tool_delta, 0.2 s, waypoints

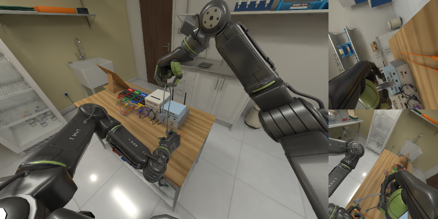R 5 189 359, -11 98 -15, -82 0 58, 0, tips 18 36 106, 22 48 108, 7 45 64, -10 43 56, -22 42 52. L 16 466 355, -28 38 88, -95 1 -31, 16, tips 18 -25 106, 17 -69 108, 7 -43 74, -10 -41 66, -21 -39 60. Base. Head 16 39. Camera 628, 0 63 77, 100 0 0

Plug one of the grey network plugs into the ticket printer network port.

R500500500499501502501t500505498i499496497m500500500r500500500l500500500 L485493525500500500499t500500500i500501500m500500500r500500500l501500499 B500500500
